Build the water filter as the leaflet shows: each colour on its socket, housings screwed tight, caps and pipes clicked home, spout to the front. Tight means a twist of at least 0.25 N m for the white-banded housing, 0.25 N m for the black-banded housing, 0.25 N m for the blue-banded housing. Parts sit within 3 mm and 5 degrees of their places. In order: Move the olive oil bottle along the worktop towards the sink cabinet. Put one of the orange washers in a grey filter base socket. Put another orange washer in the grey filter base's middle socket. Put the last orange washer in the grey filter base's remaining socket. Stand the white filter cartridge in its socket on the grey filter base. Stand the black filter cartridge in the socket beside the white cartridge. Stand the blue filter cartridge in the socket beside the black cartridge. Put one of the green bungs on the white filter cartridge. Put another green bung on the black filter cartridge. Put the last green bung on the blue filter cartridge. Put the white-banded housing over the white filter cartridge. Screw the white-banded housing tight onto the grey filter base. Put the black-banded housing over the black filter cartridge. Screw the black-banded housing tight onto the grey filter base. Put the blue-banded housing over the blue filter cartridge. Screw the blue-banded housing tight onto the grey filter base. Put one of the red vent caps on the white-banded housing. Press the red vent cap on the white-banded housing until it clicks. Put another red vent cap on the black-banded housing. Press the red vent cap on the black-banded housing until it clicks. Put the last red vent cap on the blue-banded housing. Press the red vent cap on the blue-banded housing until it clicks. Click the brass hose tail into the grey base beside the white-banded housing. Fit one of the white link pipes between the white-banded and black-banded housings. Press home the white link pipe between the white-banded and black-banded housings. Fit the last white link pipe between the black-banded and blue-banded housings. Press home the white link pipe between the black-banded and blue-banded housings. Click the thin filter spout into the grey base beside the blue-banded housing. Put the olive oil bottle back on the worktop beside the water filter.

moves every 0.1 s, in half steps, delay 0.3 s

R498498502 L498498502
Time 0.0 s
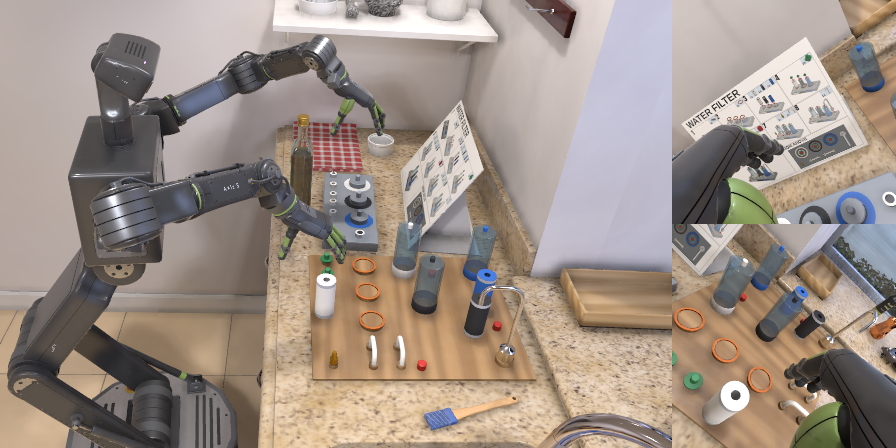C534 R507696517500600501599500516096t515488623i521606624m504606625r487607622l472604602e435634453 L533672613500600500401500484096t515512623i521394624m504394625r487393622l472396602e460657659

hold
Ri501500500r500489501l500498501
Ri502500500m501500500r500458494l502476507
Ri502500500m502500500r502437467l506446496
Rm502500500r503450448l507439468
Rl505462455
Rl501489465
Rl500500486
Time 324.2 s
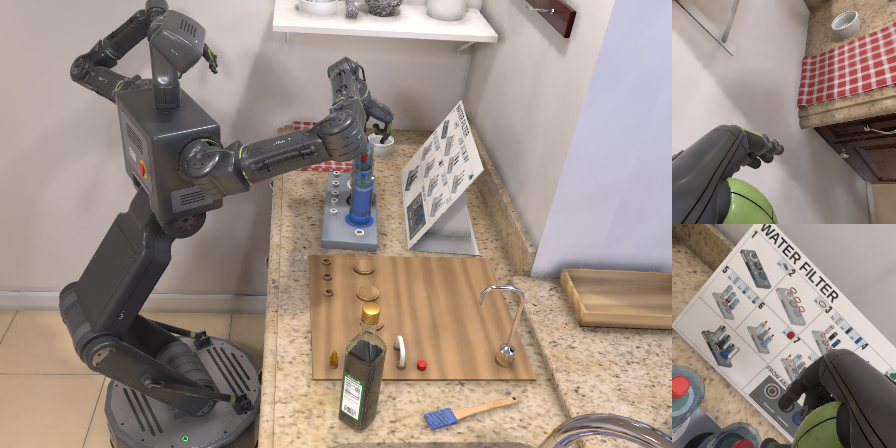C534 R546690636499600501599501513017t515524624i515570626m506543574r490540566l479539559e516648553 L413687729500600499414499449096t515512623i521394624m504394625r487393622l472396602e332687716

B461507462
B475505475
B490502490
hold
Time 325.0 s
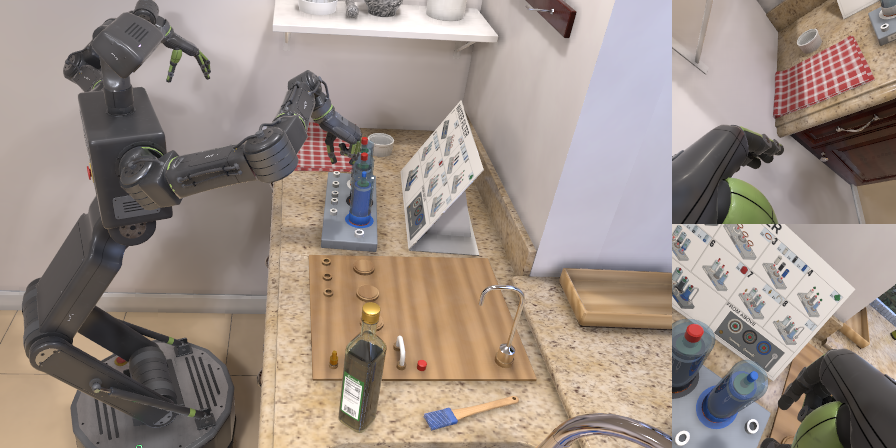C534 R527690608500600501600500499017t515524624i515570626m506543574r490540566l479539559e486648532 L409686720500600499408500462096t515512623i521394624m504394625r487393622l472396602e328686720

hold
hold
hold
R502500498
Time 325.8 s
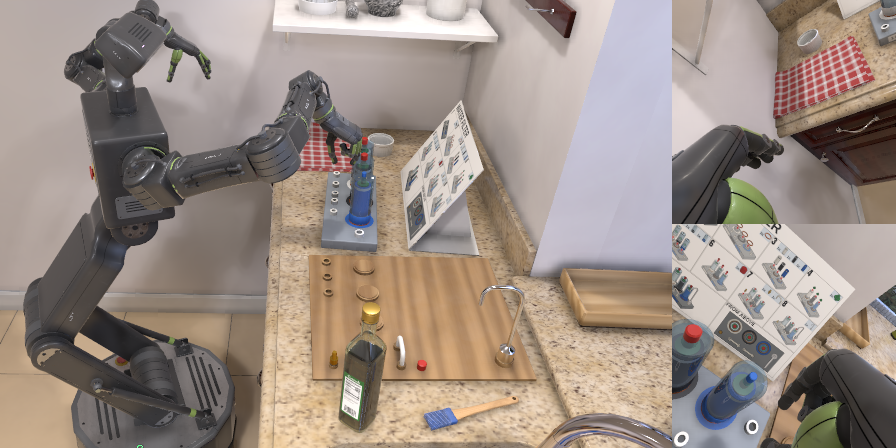C534 R526689608500600501600500499018t515524624i515570626m506543574r490540566l479539559e486648532 L408686719500600499408500462096t515512623i521394624m504394625r487393622l472396602e328686719

R553518418500522500500
R558524406500526500500e491524455
R559526398500528500500e487520455
R555528394500528500500e487522457
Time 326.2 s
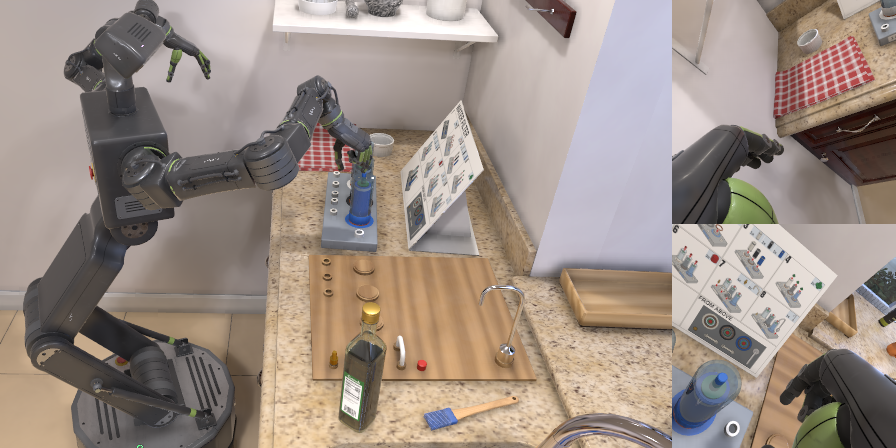C534 R534691596500600501599500486026t515518624i515575626m506543574r490540566l479539559e485652525 L408686719501600499408500462096t515512623i521394624m504394625r487393622l472396602e328686719

R551528394500528498500e487526459
R549530394500528498500e487526463
R545532393500528500500e488524467
R543532391498528500500e488522471
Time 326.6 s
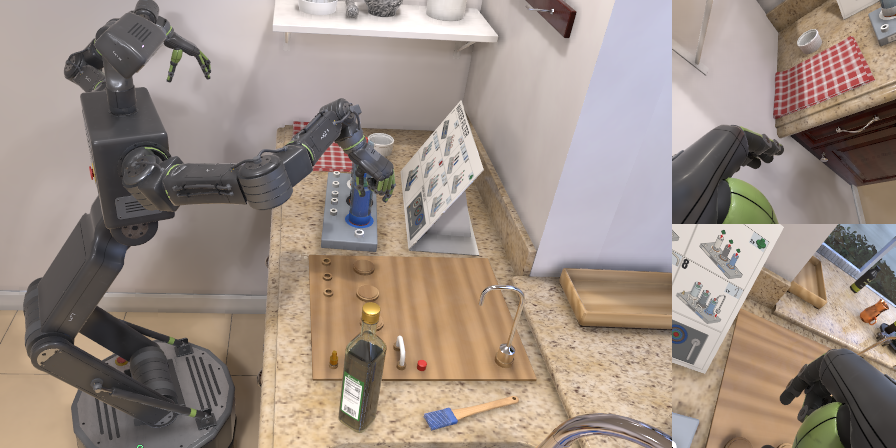C534 R547697573500600502594500465026t515518624i515575626m506543574r490540566l479539559e482657516 L408686719501600499408500462096t515512623i521394624m504394625r487393622l472396602e328686719

R541534391498528500500e490524475
R537534391500528498500e490524477
R534536389500528498500e491522479
R530538388500528500500e495522484
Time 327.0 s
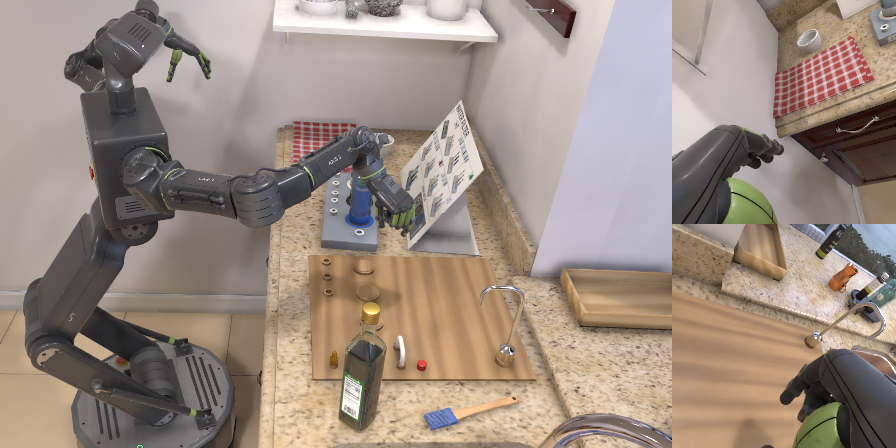C534 R557705549500600501584501446026t515518624i515575626m506543574r490540566l479539559e480662509 L408686719501600499408500462096t515512623i521394624m504394625r487393622l472396602e328686719

R527536390500528500500e495516488
R524540388498530500500
R523540392498528498500
R519544392498528498500
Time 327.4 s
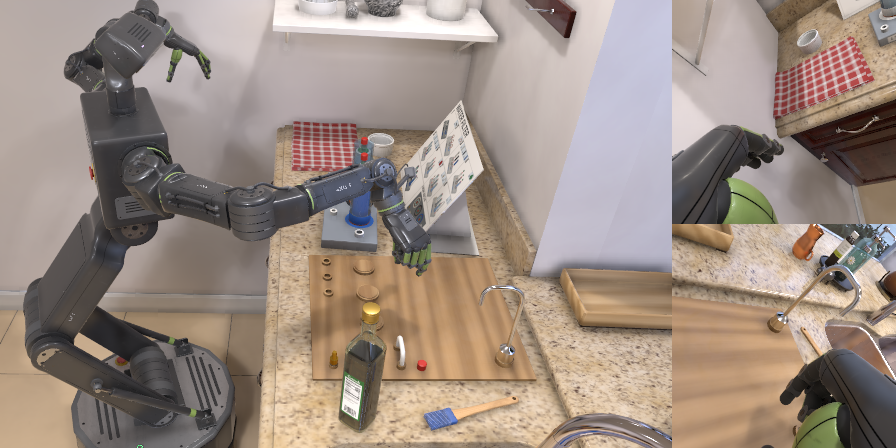C534 R564714525500600502571501429026t515518624i515575626m506543574r490540566l479539559e478667505 L408686719501600499408500462096t515512623i521394624m504394625r487393622l472396602e328686719

R515548393500528500500
R509550401500526500500
R506548415498524498500
R502542442498518498500
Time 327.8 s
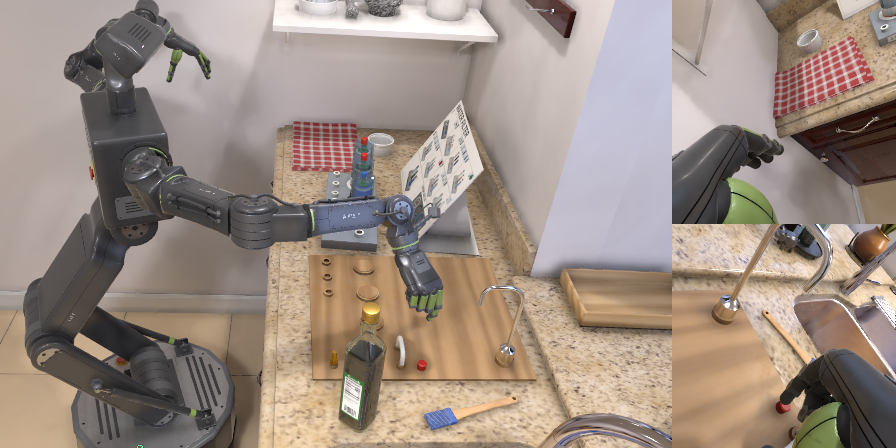C534 R569724501500600502554501416026t515518624i515575626m506543574r490540566l479539559e479672506 L408686719501600499408500462096t515512623i521394624m504394625r487393622l472396602e328687719

R500534468500512498500
R499516488
R498502498500502500500
hold
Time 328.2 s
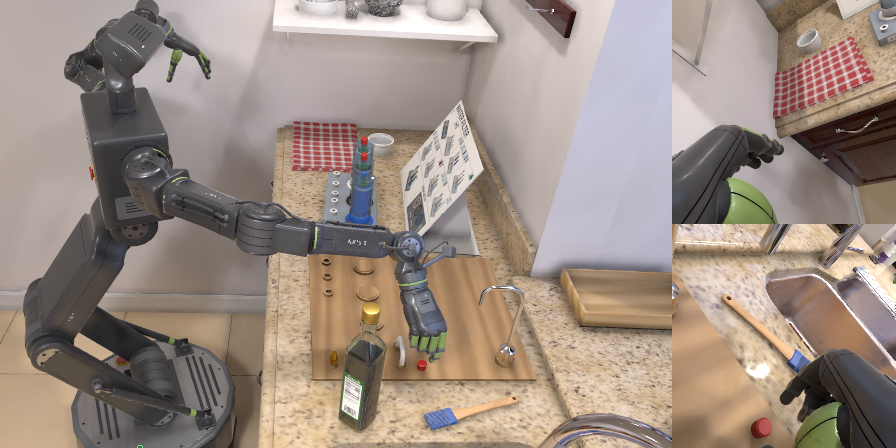C534 R570734487501600502541501409026t515518624i515575626m506543574r490540566l479539559e482677508 L408686719501600499408500462096t515512623i521394624m504394625r487393622l472396602e328687719

hold
hold
hold
R498498502
R498498504
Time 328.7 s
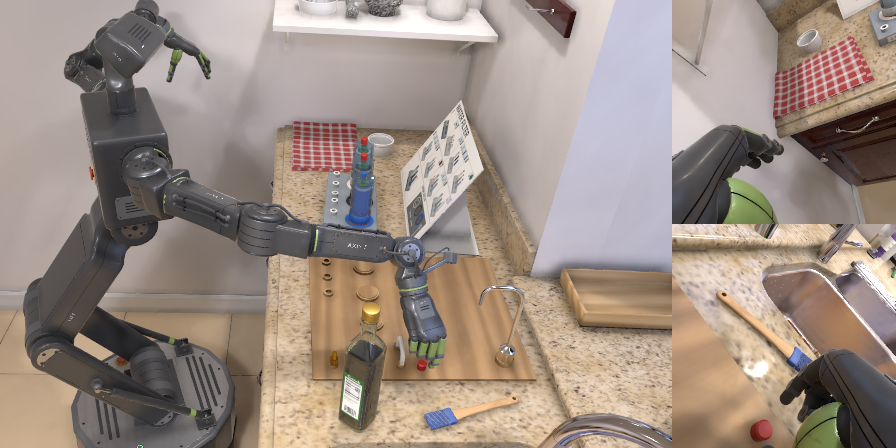C534 R570735487501600502541501409026t515518624i515575626m506543574r490540566l479539559e482677509 L408686719501600499408500462096t515512623i521394624m504394625r487393622l472396602e328686719

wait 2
R498500500t500501500i500498500
R498512500t500505500i500494500e504498504
R498526500
R498528500498500498500t500505500i500494500
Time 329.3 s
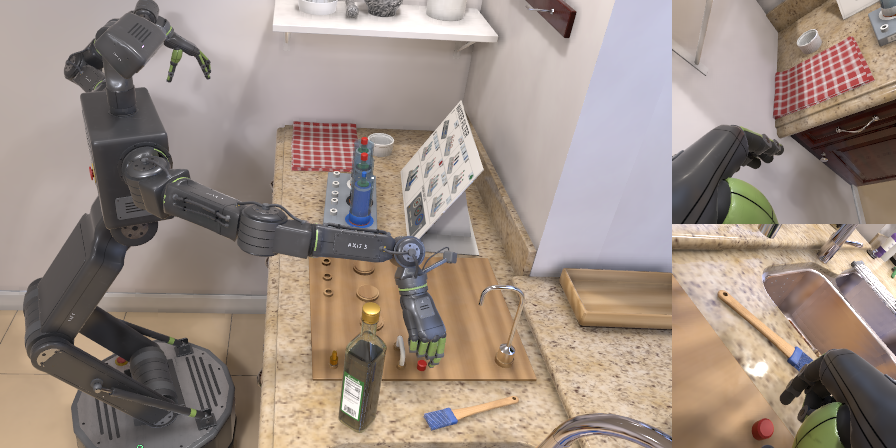C534 R570735487501600502541501409026t515518624i515575626m506543574r490540566l479539559e482677509 L408686719501600499408500462096t515512623i521394624m504394625r487393622l472396602e328686719

R498526500t500504500i500494500
R498514500t500504500i500494500
Rt500504500i501494500
Rt500504500i501494500
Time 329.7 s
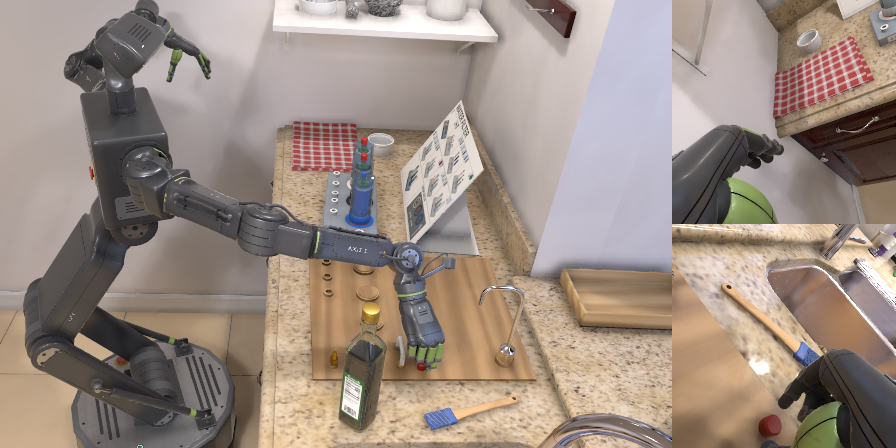C534 R570740487501600501541500409018t515524624i515569626m506543574r490540566l479539559e483679509 L408686719501600499408500462096t515512623i521394624m504394625r487393622l472396602e328686719

Rt500504500i501494500
Rt500504500i500494500
Rt500501500i500497499
Rt500506498i501493497m500500499r500500499l500500499
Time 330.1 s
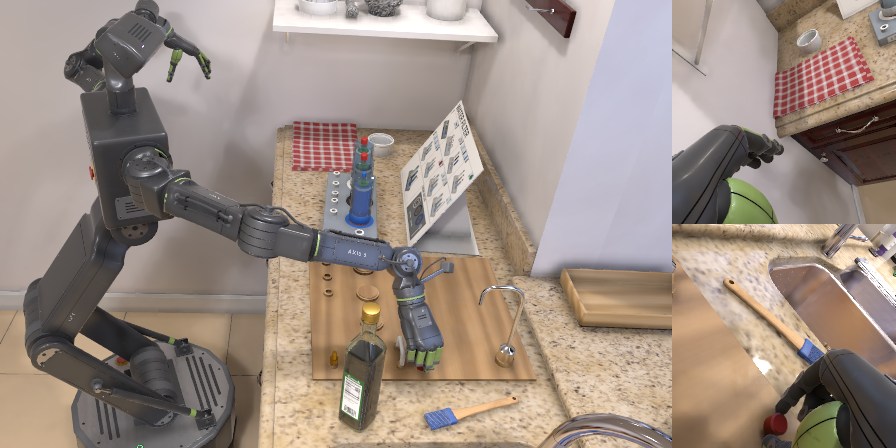C534 R570742487501600501540500409009t515528624i516562626m506543574r490540566l479539559e483679509 L408686719501600499408500462096t515512623i521394624m504394625r487393622l472396602e328686719

Rt501512496i502488495m500500497r500500497l501500497
Rt501515495i502486495
Ri502487496m500500497r500500497l501501497
Rm500500497r500500497l501500497
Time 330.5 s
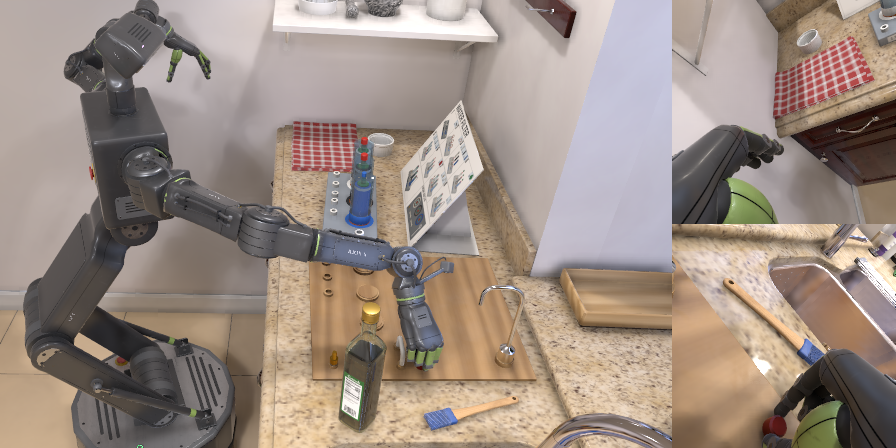C534 R570741487501600501540500409008t515529624i516559625m506543573r490540565l479539559e483679509 L408686719501600499408500462096t515512623i521394624m504394625r487393622l472396602e328686719

Ri502486495m500500497l500500498
R498496500t501513497m500500497r500500497l500500498
R496482506500496500500
R495466516500494500500m500500497r500501497l500501498
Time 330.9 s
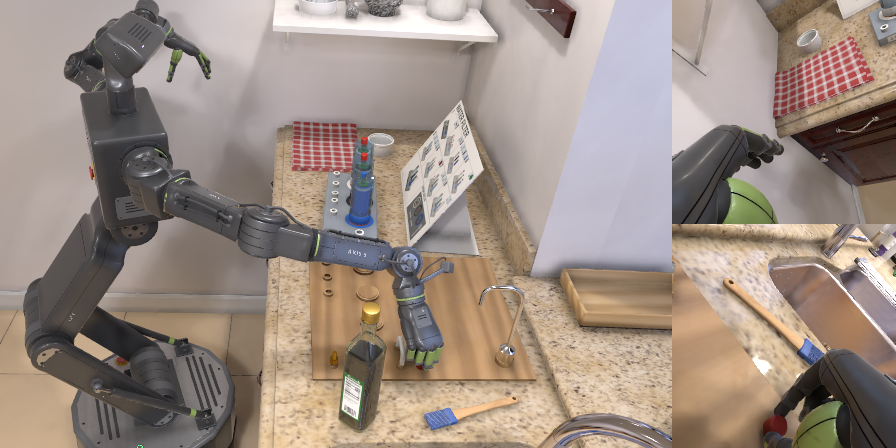C534 R570742487501600501540500409006t515530624i516559626m506544569r490540561l479539555e483679509 L408686719501600499408500462096t515512623i521394624m504394625r487393622l472396602e328686719

R491454541500488500500
R484448565500484500500m500500497l500501498
R480444586500480500500
R477444598500476500500m500501498r499501499l500501499e485474485
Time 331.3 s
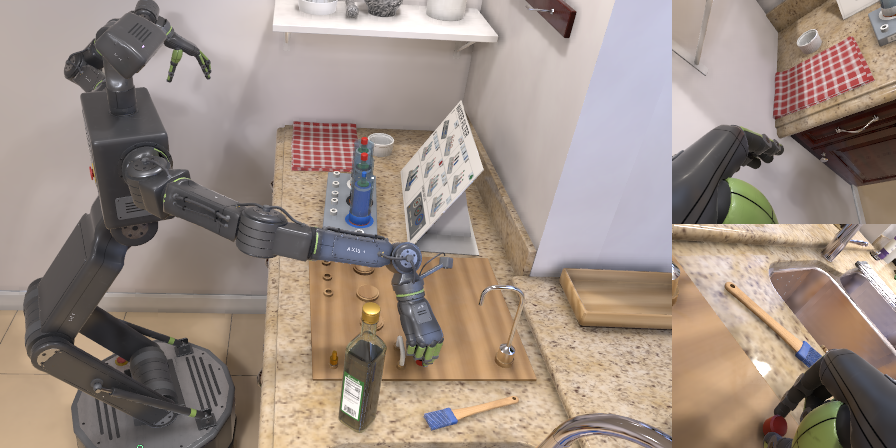C534 R569737490501600501544500410007t515530624i516559625m507544566r490540558l479540553e480676506 L408686719500600499408500462096t515512623i521394624m504394625r487393622l472396602e328686719

R475448606500474500500e489472493
R475450606502474502500
R475452608502474502500m500500499r500502499
R475456608500476502500
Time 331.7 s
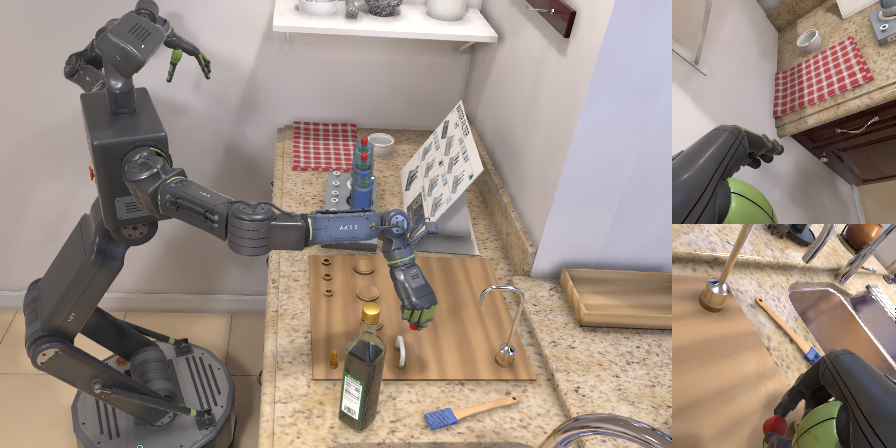C534 R565725509502600500558499418007t515530624i516559625m507545564r490541557l478541551e477671503 L408686719500600499408500462096t515512623i521394624m504394625r487393622l472396602e328687719

R475456610500476502500
R475458608502476500500e514474525
R475458610502474500500
R475458608500474502500
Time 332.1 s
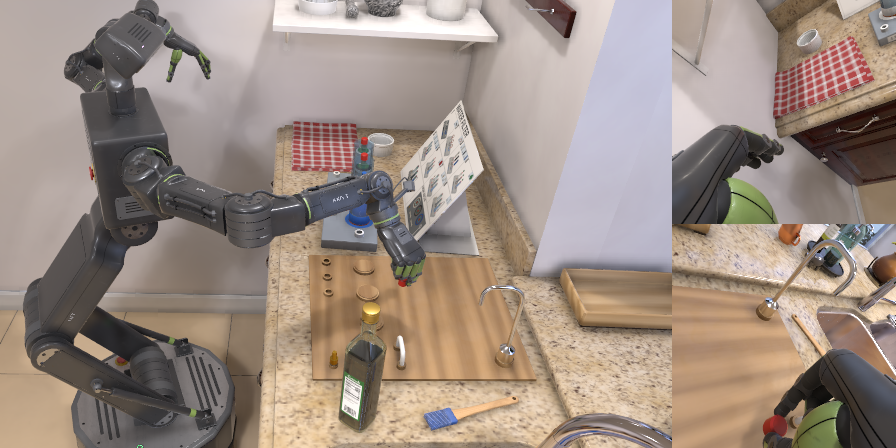C534 R559715533501600500572500431007t515530624i516559625m507545563r490543556l478541551e478667505 L408686719501600499408500462096t515512623i521394624m504394625r487393622l472396602e328687719

R475460610500474502500
R475462610500476500500e519470547
R475464610500476500500e517468549
R473466610502474500500e520472555
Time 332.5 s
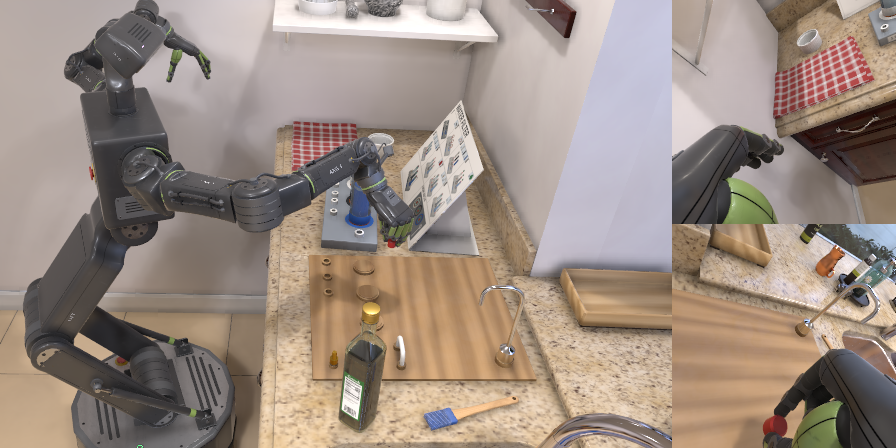C534 R554706557501600501584500446007t515530624i516559625m507545563r490543556l478541551e482661513 L408686719501600499408500462096t515512623i521394624m504394625r487393622l472396602e328687719

R473466610502474500500e518476557
R473468610502476500500e518478565
R474472612500476500500e517480569
R475478610500474500500e513482569
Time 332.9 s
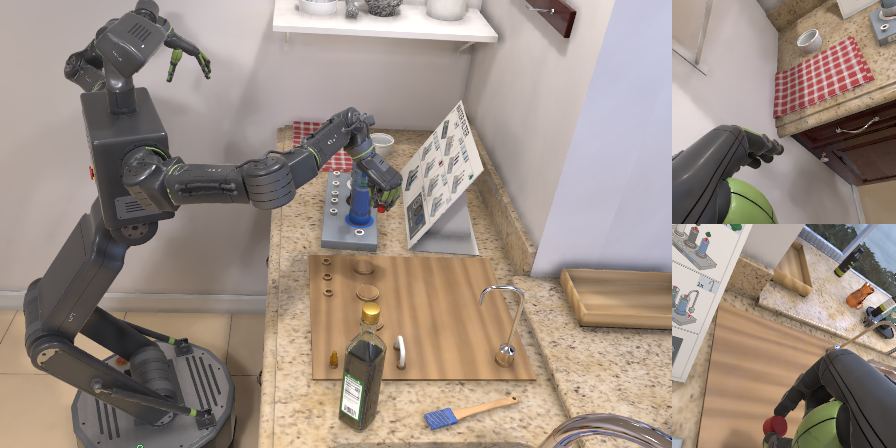C534 R548699581501600501593500463007t515530624i516559625m507545563r490543556l478541551e486655525 L408686719501600499408500462096t515512623i521394624m504394625r487393622l472396602e328686719

R479488596502478500500e510488563
R481494577502482500500
R486504553502486500500
R492512529500492500500
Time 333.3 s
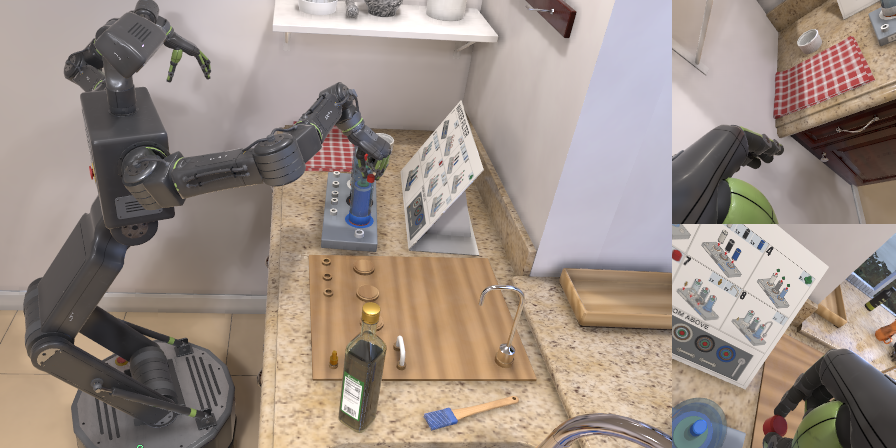C534 R543694606501600501598500481007t515530624i516559625m507545563r490543556l478541551e489651540 L408686719500600499408500462096t515512623i521394624m504394625r487393622l472396602e328687719

R495508510
R498502500502498500500
hold
hold
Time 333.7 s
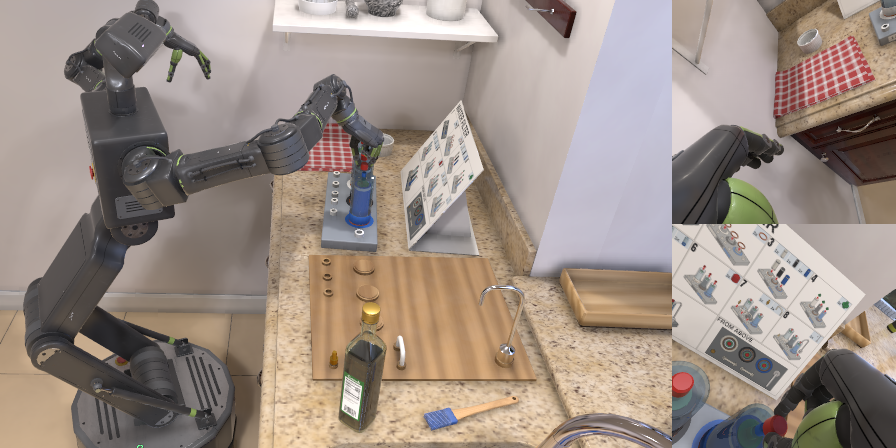C534 R540695617500600501599500490007t515530624i516559625m507545563r490543556l478541551e490652546 L408686719501600499408500462096t515512623i521394624m504394625r487393622l472396602e328686719

R498498496
hold
hold
R502500494
R502502494500502498500
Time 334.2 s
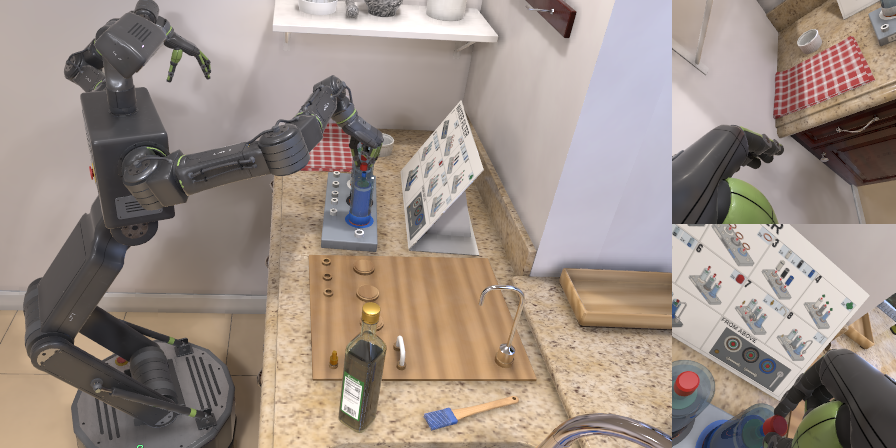C534 R540696617500600501600500490007t515530624i516559625m507545563r490543556l478541551e490652545 L408686719501600499408500462096t515512623i521394624m504394625r487393622l472396602e328686719

R502504494
R502506496
R500508496
R500508496
R500508496t502514496
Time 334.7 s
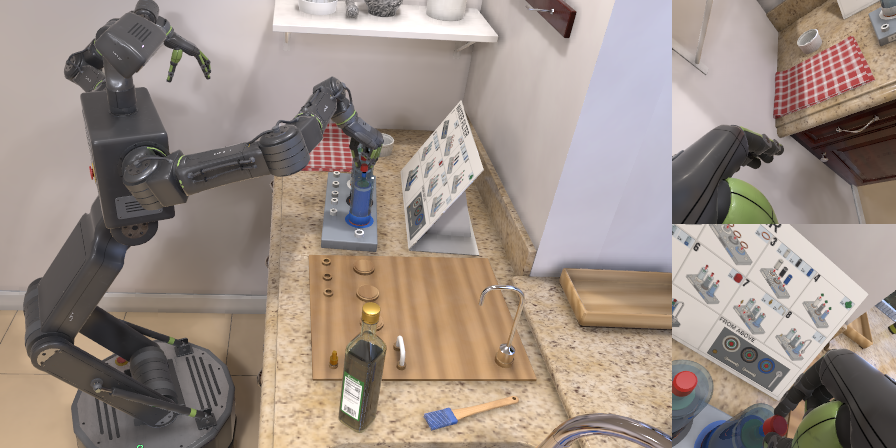C534 R541696616501600501599499490007t515530624i516559625m507545563r490543556l478541551e491652545 L408686719501600499408500462096t515512623i521394624m504394625r487393622l472396602e328686719

R498508496
R498508496
R500508496
R500508496
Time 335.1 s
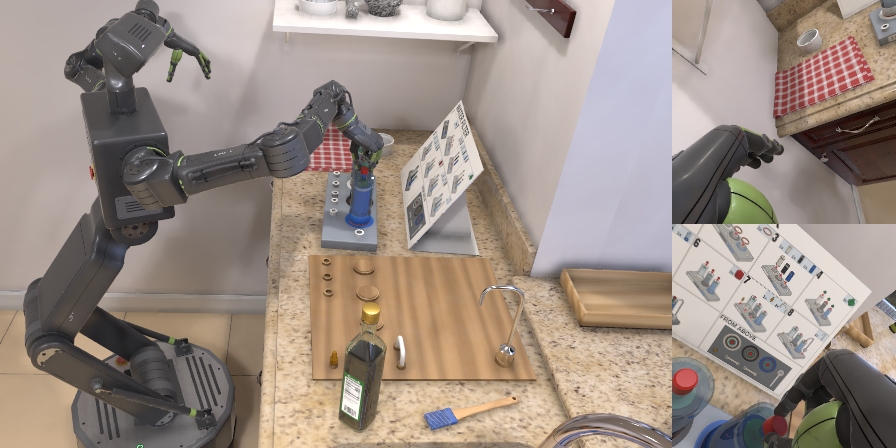C534 R541699616501600501599499489007t515530624i516559625m507545563r490543556l478541551e491654545 L408686719501600499408500462096t515512623i521394624m504394625r487393622l472396602e328686719

R498508496
R498510496
R498512496
R500516496
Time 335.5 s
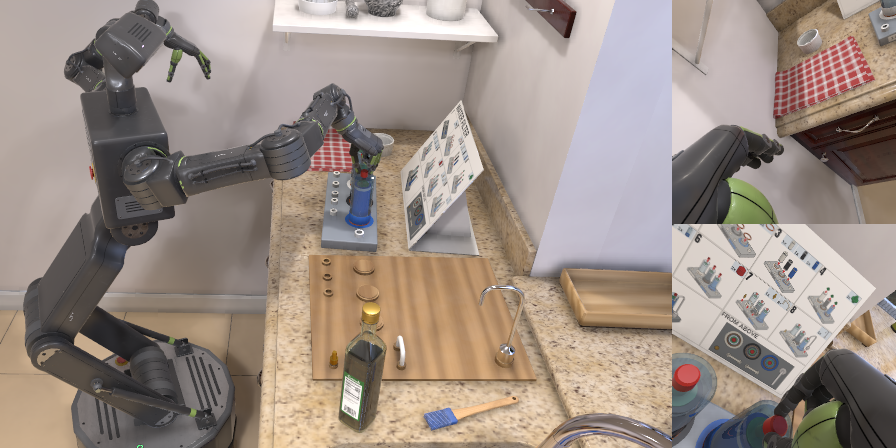C534 R541701616501600501599499489007t515530624i516559625m507545563r490543556l478541551e491654544 L408686719501600499408500462096t515512623i521394624m504394625r487393622l472396602e328686719

R500498496
hold
R500498498
hold
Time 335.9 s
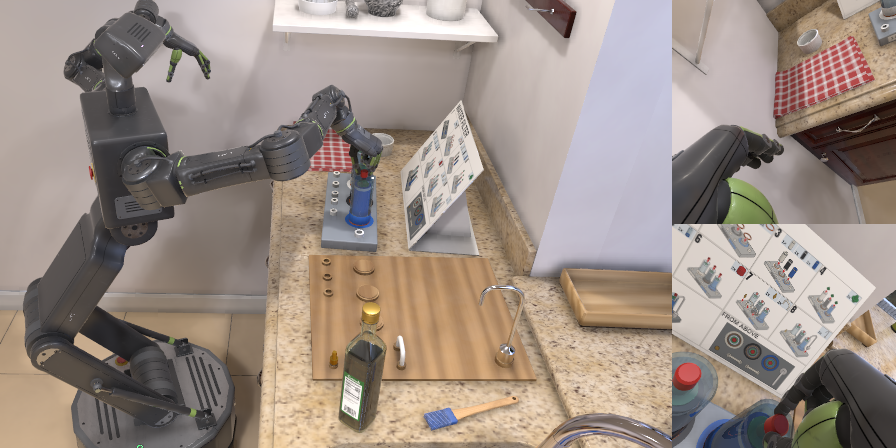C534 R541701616502600502599498489007t516530624i516559625m507545563r490543556l478541551e491655544 L408686719501600499408500462096t515512623i521394624m504394625r487393622l472396602e328686719

hold
hold
Rt500508498i501493498
Rt500501500i500499500
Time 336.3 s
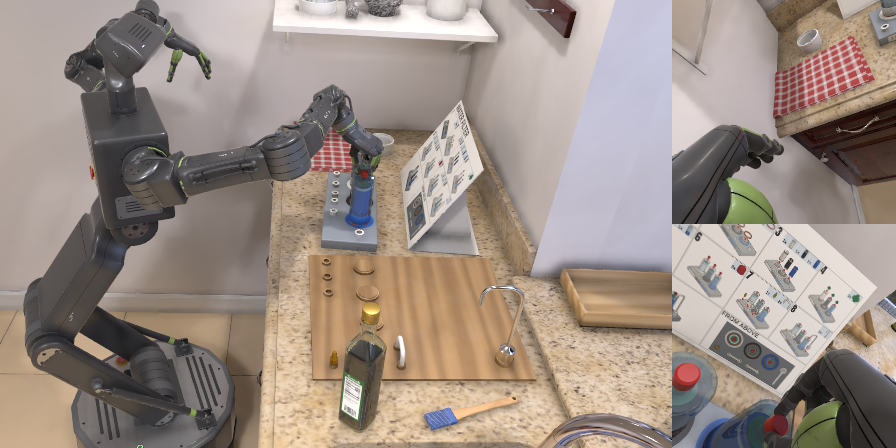C534 R541701616501600501599499489007t516530624i516559625m507545563r490543556l478541551e491655545 L408686719501600499408500462096t515512623i521394624m504394625r487393622l472396602e328686719

Rt500498500i500502500
Rt500496500i499504500
R498498496t500493500i499509500m500500502r500499502l500499501
Ri500509500m500499505r500498504
